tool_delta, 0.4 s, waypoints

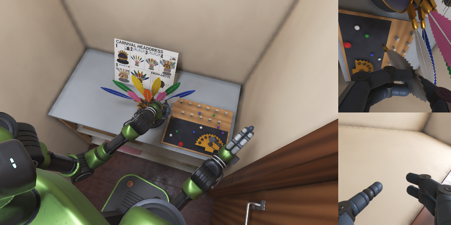R 280 671 237, 51 -71 49, -51 -71 -49, 38, tips 0 -28 145, 12 27 147, -12 27 147. L -7 971 455, 49 82 31, 9 -40 91, 0, tips 0 24 147, 12 14 123, -12 14 123. Base. Camera 2022, 0 91 42, 100 0 0

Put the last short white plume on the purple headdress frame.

R500500500500500500499t500500500i500500499m500499499 L640524389498482476500t500494499i500502500m500501499 B500500500
